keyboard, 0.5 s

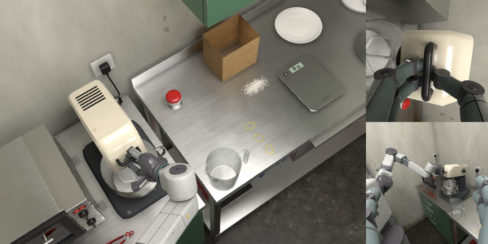R 558 853 397, -100 7 -5, -4 14 99, 126, tips 0 -75 146, 12 74 147, -12 74 147. L -234 1152 490, -68 53 51, -32 -84 44, 0, tips 0 5 142, 12 -2 144, -12 1 142. Camera 1483, -6 88 46, 100 7 0

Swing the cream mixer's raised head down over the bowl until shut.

R> d1 L> d13 f58 s17 i3 j3 thumb 0 1 1 index 0 3 -1 middle 0 1 0
